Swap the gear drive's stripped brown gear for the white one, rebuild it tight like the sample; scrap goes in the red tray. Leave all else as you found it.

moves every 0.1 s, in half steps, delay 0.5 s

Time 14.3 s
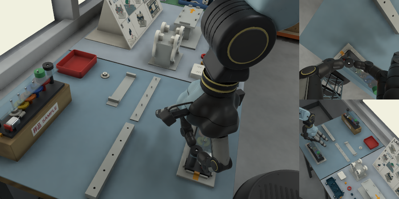C541 R532608335500600500461500592023t500476657i530620661m500521660r470623658e611455346

R500500498500402500500m500489495r500492505
R500500498500404500500t500507497r500493504
R500500498500404500500r500493504
R500500498500404500500
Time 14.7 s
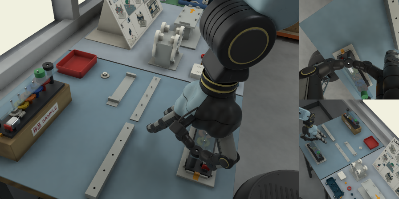C541 R532608335500600500428500570019t500477657i530607671m500519659r470614666e610455349

R500500500500404500500r500495502
R500502500500404500500
R500502500500404500500i500505497r500497501
R500500500500404500500r500496501
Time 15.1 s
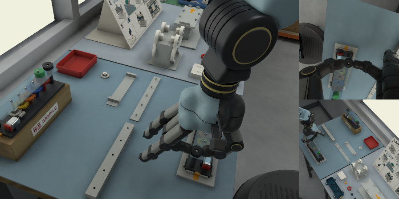C541 R532608334500600500400500505018t500477657i530604673m500519659r470605672e609455355

R502500500500404500500
R502502500500404500500e492510541
R502502500500404500500
R502502500500404500500
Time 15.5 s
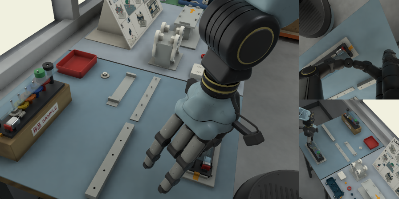C541 R532608334500600500421500438018t500477657i530603673m500518659r470598675e608455361

R502502500500404500500
R502502500500404500500
R502502500500402500500
R502502500502400500500
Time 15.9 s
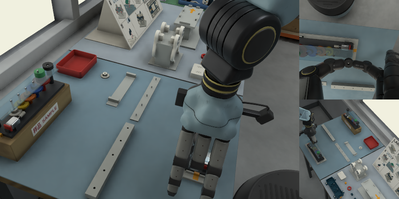C541 R532608334500600500481500402018t500477657i530608671m500518659r470594676e607457369

R502502500502400500500
R502502500500400500500
R502502500500400498500
R502502500500400498500m500490496
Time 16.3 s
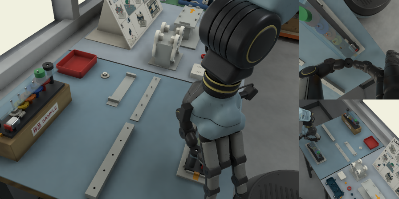C541 R532608334500600500550500413018t500477657i530608670m500518659r470594676e605459378

R500502500500428500500t500503499m500495498
R500502500500466500500t500499500m500499500
R500502500500490500500m500501500
R500502500500500500500t500499500
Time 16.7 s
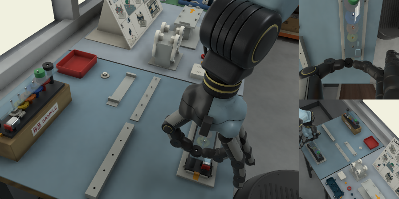C541 R532608334499600500595500470018t500477657i530608670m500518659r470594676e603463387

R500502500500532500500t500499500
R500502498500572500500t500498500i500502499m500502500r500504498
R500500498500594500500t500494501i500505497m500507500r500509496
R502500498500600500500t500492501i500510492m500508500r500519490
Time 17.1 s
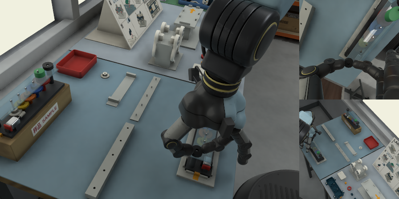C541 R532608335500600500598500521020t500476657i530608670m500519660r470594676e601467396

R500500500500602500500i500510492m500506500r500517490
R500498500500602500500t500499500i500510492m500502500r500515490
R498498500500600500500i500508493r500512492
R498498498500598500500t500502500i500506495m500499500
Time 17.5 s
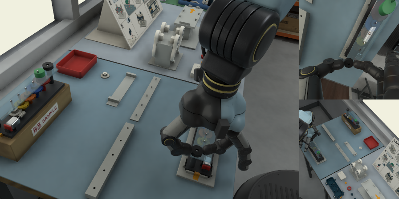C541 R532608334500600500600500498023t500475657i530608670m500521660r470595676e602465392

R500500498500598500500r500506495
R500500500500596500500r500503497
R500500500500596500500
R498498500500596500500
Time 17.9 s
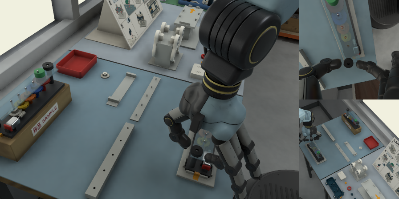C541 R532608334500600500572500430036t500468658i530618662m500528660r470614665e604460381

R498498500500596502500
R498500502500596502500
R500500502500596500500
R500500500500596500500
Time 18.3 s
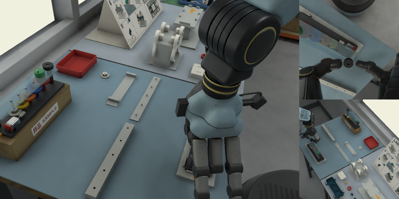C541 R532608334500600500507500400034t500470658i530624657m500527660r470623658e606458372

R500500500500596500500
R500500500500596500500
R498498502500596500500
R500498502500596500500
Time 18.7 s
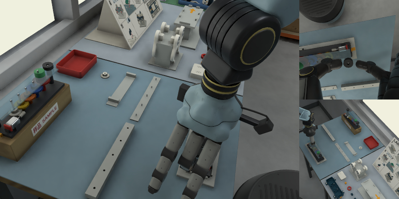C541 R532608334499600500440500420034t500470658i530624657m500527660r470624657e608456364

R500500502500596500500
R502500502500594500500
R502500500500594502500t500501500m500498500
R502500500500596502500t500505500m500495500
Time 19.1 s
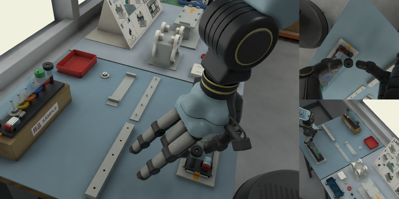C541 R532608334500600501402500480034t500470658i530624657m500527660r470624657e609455357

R500500500500596500500t500508500
R500500502500568500500t500509500m500495500
R500500500500528500500t500503500m500495500
Rt500496500m500495500
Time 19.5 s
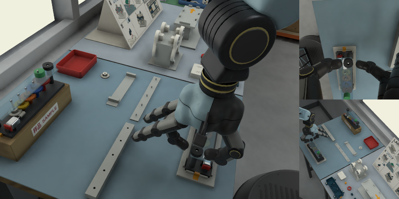C541 R532608335501600500413500549034t500470658i530624657m500527660r470624657e610455351

R498500502500500500500t500499498m500497498r500500501
R500500500t500503497i500495504m500494496r500495505
R500500500500498500500i500493506m500495497r500493506
R500500500500470500500t500504499i500493506r500491508
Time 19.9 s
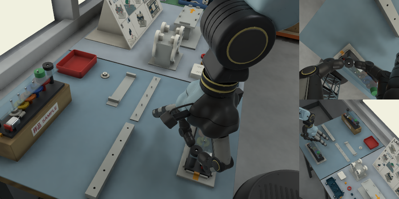C541 R532608335501600500459500591023t500476658i530624657m500522660r470624657e611455345

R500498500500432500500i500492506m500496499r500492507
R500498498500410500500i500492506r500492506
R500498498500404500500t500504499i500492506m500494498r500493505
R500500498500404500500i500492505m500492496e494500535
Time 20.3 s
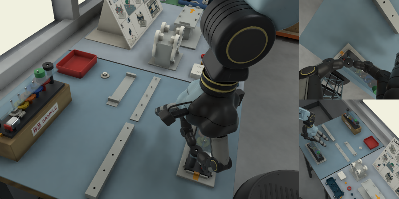C541 R532608335500600500462500592022t500475657i530623658m500520660r470624658e611455345

R500500498500404500500t500505498i500492505m500491496r500499500
R500500498500404500500t500506498m500489495
R500500498500404500500t500506497i500494503
R500500498500404500500t500507497i500495503m500489495r500504497
